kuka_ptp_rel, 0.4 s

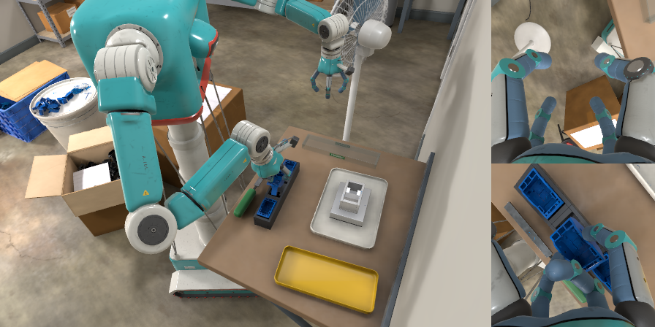R joints 1 48 -29 133 41 -80 162, 307 -242 101, 25 27 -93, -35 -87 -35, 71, tips 0 -102 103, 23 0 125, 0 -17 79, -22 0 125. L joints 60 27 -61 76 -115 87 -46, 502 120 126, 1 -3 -100, -21 -98 2, 64, tips 0 39 123, 39 0 123, 0 -39 123, -39 0 123. Torso joints 614. Base. Camera 309 -866 813, -9 69 -72, 99 3 -10

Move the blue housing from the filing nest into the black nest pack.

R: PTP_REL {A1 -1.22, A2 -8.17, A3 -1.54, A4 -3.51, A5 -10.17, A6 -4.07, A7 -3.55}
R: GRIP(71.6)
L: PTP_REL {A1 -0.02, A2 -0.08, A3 -0.04, A4 -0.17, A5 -0.03, A6 -0.08, A7 -0.07}
